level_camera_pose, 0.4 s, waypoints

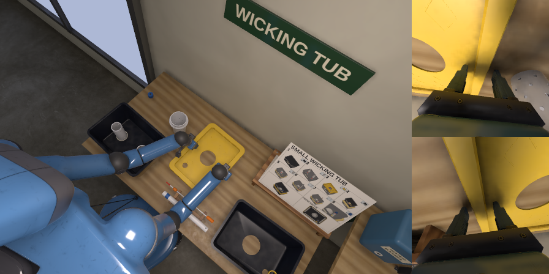R 192 1325 370, 25 93 28, -75 0 66, 56. L 5 1323 537, 25 93 28, -74 0 67, 56. Base. Camera 2045, 6 91 40, 100 -6 0
R548831342525593528425500566056 L501831384525593528426500567056 B500500500

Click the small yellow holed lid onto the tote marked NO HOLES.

R548831342525593528425500566017 L501831384525593528426500567016
